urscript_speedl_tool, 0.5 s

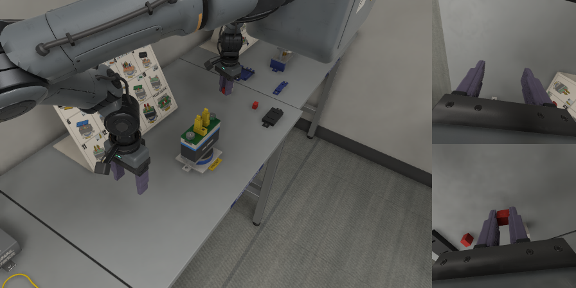R 105 806 1149, 0 100 0, -65 0 76, 21. L -153 685 565, 0 100 0, -84 0 54, 65. Base. Camera 858, 6 69 72, 100 -8 0

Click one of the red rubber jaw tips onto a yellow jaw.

speedl(in_tool([0.161, -0.104, -0.170, 0.00, 0.01, -0.19]), a=5) # right
rq_move(223) # right
speedl(in_tool([0.000, 0.000, 0.000, 0.00, 0.00, 0.00]), a=5) # left
rq_move(79) # left
set_base([0.000, 0.000, 0.000])
